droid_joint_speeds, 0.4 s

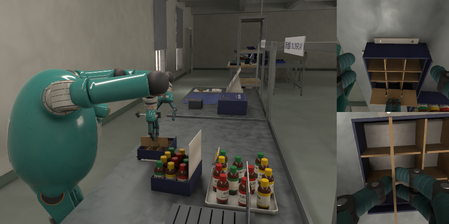R joints 99 39 -88 106 90 -74 30, 403 -20 106, 6 1 -100, 54 84 4, 0, tips 0 -6 145, 12 8 146, -12 8 146. L joints 86 51 -71 68 -66 88 -1, 520 166 150, -22 -34 -92, 82 -58 1, 90, tips 0 54 146, 12 -53 147, -12 -53 147. Torso joints 485. Base. Camera 51 -1280 558, 31 92 -24, 94 -33 -2

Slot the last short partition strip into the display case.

[-0.06, 0.01, 0.01, -0.05, 0.04, 0.04, -0.08, 1.00, 0.000, 0.000, 0.000, 0.000, 0.000, 0.000, 0.000, 0.000, 0.000, 0.00, 0.00, 0.00, 0.00, 0.00, 0.00, 0.00, 0.29, 0.000, 0.000, 0.000, 0.000, 0.000, 0.000, 0.000, 0.000, 0.000, 0.000, 0.000, 0.000, 0.000]
